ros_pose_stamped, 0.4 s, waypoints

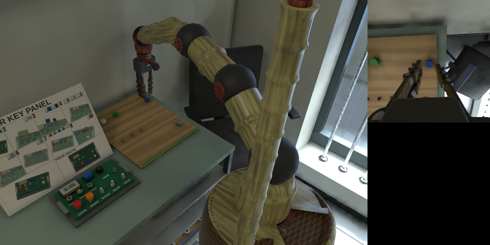R 809 -219 64, 0 0 -100, 0 -100 0, 37. Base. Camera -213 612 946, 53 -57 -63, -72 -70 2
pose: {position: {x: 0.8092, y: -0.2195, z: 0.0641}, orientation: {x: -1.000, y: 0.000, z: 0.002, w: 0.001}}
gripper: {position: 0.0367}
base: {forward: 0.0000, left: 0.0000, turn_left: 0.000}

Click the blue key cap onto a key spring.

pose: {position: {x: 0.8087, y: -0.2216, z: 0.0321}, orientation: {x: -1.000, y: 0.000, z: 0.001, w: 0.001}}
base: {forward: 0.0001, left: -0.0001, turn_left: 0.000}
